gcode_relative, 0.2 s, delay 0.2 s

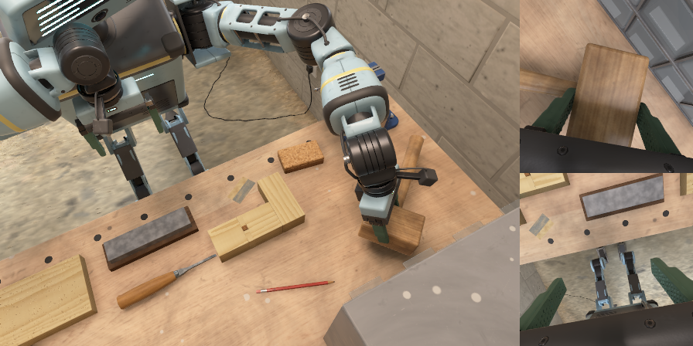R 366 -15 255, 0 0 -100, 0 -100 0, 110. L 714 393 112, 32 21 -93, 62 -78 4, 75. Camera 901 46 827, -50 19 -85, 45 89 -6

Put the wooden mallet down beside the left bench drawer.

T2 G91 G1 X-0.2 Y0.2 Z-20.9 A0.0 B0.0 C0.0 S65.0
